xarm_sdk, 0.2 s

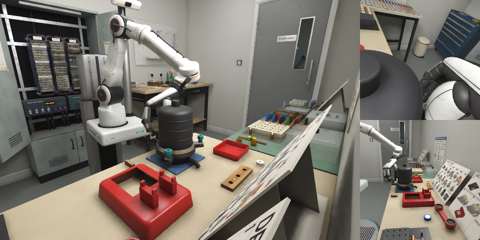R 491 40 89, 20 -16 -97, -60 -80 1, 22, tips 22 45 176, 34 88 178, 9 89 178, -14 57 94, -30 56 84. Base. Camera 1123 -361 361, -74 61 -29, 63 77 1
arm.set_servo_cartesian([491.3, 40.0, 89.0, 179.6, -15.1, -37.1])
arm.set_gripper_position(137)
arm.move_thumb(21.7, 45.0, 176.2)
arm.move_index(34.0, 87.8, 178.3)
arm.move_middle(8.7, 88.6, 177.9)
arm.move_ring(-14.2, 57.3, 93.8)
arm.move_little(-30.4, 55.6, 84.2)
base.move(0.0, 0.0, 0.0)

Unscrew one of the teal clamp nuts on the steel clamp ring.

arm.set_servo_cartesian([490.7, 39.3, 88.6, 179.7, -14.9, -37.8])
arm.set_gripper_position(120)
arm.move_thumb(21.7, 47.3, 176.2)
arm.move_index(33.5, 88.1, 178.3)
arm.move_middle(8.7, 89.4, 177.8)
arm.move_ring(-14.4, 57.8, 93.1)
arm.move_little(-30.0, 55.7, 84.5)
